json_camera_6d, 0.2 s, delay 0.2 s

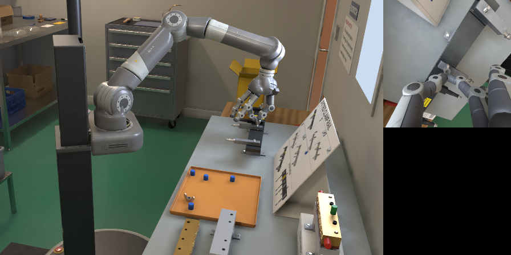R 269 -44 1725, -15 93 34, -94 -3 -34, 0, tips 0 -11 175, 30 105 172, 0 9 178, -30 95 176. Base. Camera 730, 5 -92 -38
{"arm": {"position": [0.269, -0.044, 1.725], "rotation": [0.305, 0.374, -0.876, -0.940, -0.027, -0.340], "gripper": 0.000, "thumb": [0.000, -0.011, 0.175], "index": [0.030, 0.105, 0.172], "middle": [0.000, 0.009, 0.178], "ring": [-0.030, 0.095, 0.176]}, "base": [0.000, 0.000, 0.000]}

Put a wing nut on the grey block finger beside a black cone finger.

{"arm": {"position": [0.268, -0.038, 1.727], "rotation": [0.305, 0.377, -0.875, -0.940, -0.026, -0.339], "gripper": 0.000, "thumb": [0.000, 0.012, 0.163], "index": [0.030, 0.108, 0.169], "middle": [0.000, -0.028, 0.155], "ring": [-0.030, 0.094, 0.177]}, "base": [0.000, 0.000, -0.001]}
